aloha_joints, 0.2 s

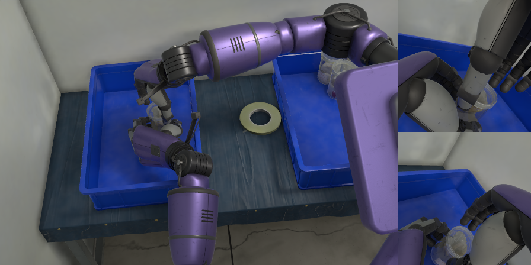R joints 94 21 -89 80 52 -80 77, 963 -141 903, 1 -1 -100, 97 -25 1, 90, tips 27 23 218, 37 140 219, 7 140 219, -22 141 213, -48 144 191. L joints 44 -1 -47 84 -13 -59 112, 959 -139 827, 49 -68 -54, -81 -59 0, 69, tips 26 -32 218, 36 -128 219, 6 -127 219, -22 -120 212, -48 -125 191. Torso joints 380. Camera 157 472 2017, 44 -44 -78, -76 -65 -6
[0.771, -0.012, -0.826, 1.461, -0.219, -1.035, 1.961, 0.41, 0.026, -0.032, 0.218, 0.036, -0.128, 0.219, 0.006, -0.127, 0.219, -0.022, -0.120, 0.212, -0.048, -0.125, 0.191, 1.642, 0.370, -1.559, 1.392, 0.913, -1.396, 1.335, 0.54, 0.027, 0.023, 0.218, 0.037, 0.140, 0.219, 0.007, 0.140, 0.219, -0.022, 0.141, 0.213, -0.048, 0.144, 0.191, 0.380]

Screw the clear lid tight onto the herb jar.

[0.771, -0.011, -0.826, 1.462, -0.219, -1.035, 1.961, 0.32, 0.027, -0.061, 0.213, 0.035, -0.111, 0.216, 0.007, -0.117, 0.216, -0.022, -0.120, 0.212, -0.048, -0.125, 0.191, 1.639, 0.368, -1.558, 1.389, 0.911, -1.397, 1.344, 0.52, 0.027, 0.026, 0.218, 0.036, 0.138, 0.219, 0.007, 0.137, 0.219, -0.022, 0.138, 0.213, -0.048, 0.140, 0.191, 0.380]
